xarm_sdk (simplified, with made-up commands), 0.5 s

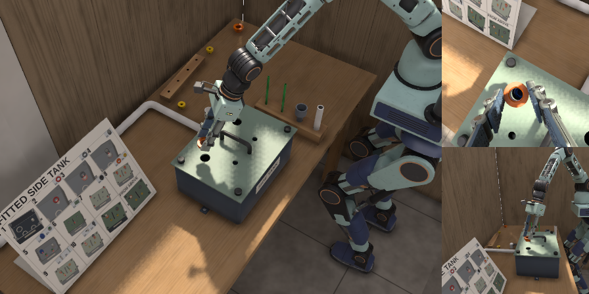R 449 513 234, 27 28 -92, 72 -70 0, 40. Base. Camera -113 1239 1324, 36 -52 -78, -82 -57 -1
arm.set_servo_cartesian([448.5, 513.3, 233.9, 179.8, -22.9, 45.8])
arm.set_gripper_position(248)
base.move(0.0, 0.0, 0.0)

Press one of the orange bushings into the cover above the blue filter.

arm.set_servo_cartesian([447.4, 513.2, 189.3, 179.8, -22.9, 45.8])
arm.set_gripper_position(188)
base.move(0.0, 0.2, 0.0)
